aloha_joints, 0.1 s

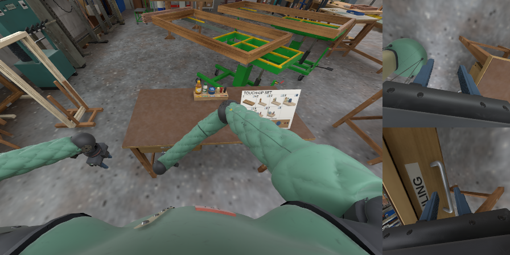R joints 67 0 -131 95 -159 88 40, 574 142 759, 71 -14 -69, -70 0 -71, 32. L joints 11 83 -45 130 61 -69 139, 452 459 952, 0 0 -100, 100 0 0, 51. Torso joints 889. Base. Head -3 52. Camera 137 4 1641, 62 -3 -79, -5 -100 1
[0.194, 1.456, -0.784, 2.270, 1.066, -1.213, 2.424, 0.46, 1.170, -0.005, -2.285, 1.665, -2.775, 1.529, 0.699, 0.29, 0.889, 0.000, 0.000, 0.000, -0.049, 0.899]

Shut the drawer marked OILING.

[0.194, 1.456, -0.784, 2.270, 1.067, -1.214, 2.423, 0.46, 1.180, -0.016, -2.266, 1.737, -2.757, 1.605, 0.710, 0.29, 0.889, 0.000, 0.000, 0.000, -0.048, 0.899]
